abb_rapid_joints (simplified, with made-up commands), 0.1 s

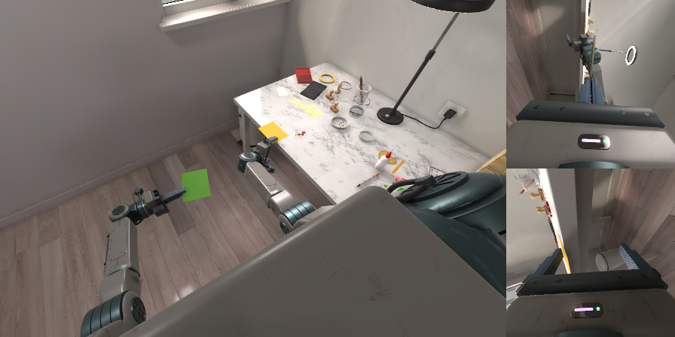R joints 23 4 51 114 60 5, 664 -456 652, 36 -83 -43, -17 39 -90, 110. L joints 25 -4 45 87 -88 161, 598 -14 734, -1 -100 0, 0 0 100, 2. Torso joints 733. Camera 118 -37 1434, 51 -30 -81, -50 -86 0
T_ROB_R: MoveAbsJ [23.0,3.8,50.5,113.8,60.0,5.2], v10, fine, tool0;
T_ROB_R: g_MoveTo 109.6;
T_ROB_L: MoveAbsJ [25.5,-3.8,45.4,87.2,-87.7,160.8], v10, fine, tool0;
T_ROB_L: g_MoveTo 1.6;
Set_torso [733.3];

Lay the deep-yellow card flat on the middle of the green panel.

T_ROB_R: MoveAbsJ [22.9,3.0,49.4,103.9,61.2,10.9], v400, fine, tool0;
T_ROB_L: g_MoveTo 0.0;
